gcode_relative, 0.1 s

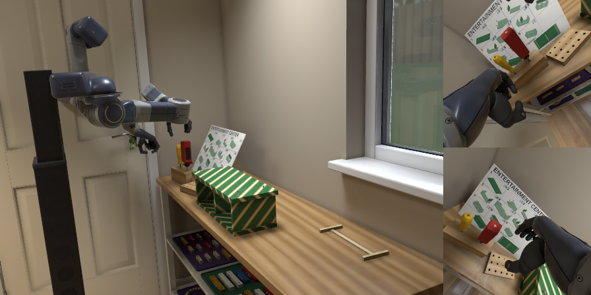R 457 216 1046, 8 1 -100, 99 14 8, 62, tips 15 8 124, 21 85 125, 4 86 125, -13 86 122, -27 88 109. L 331 340 932, 0 -1 -100, -100 0 0, 8, tips 18 -30 107, 18 -64 108, 6 -43 74, -10 -40 66, -22 -39 59. Base. Camera -73 -1583 1330, 38 91 -20, 92 -39 -6

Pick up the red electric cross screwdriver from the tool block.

T1 G91 G1 X5.9 Y9.5 Z-1.7 A0.0 B0.0 C0.0 S62.4
T2 G91 G1 X0.0 Y0.0 Z0.0 A0.0 B0.0 C0.0 S8.2
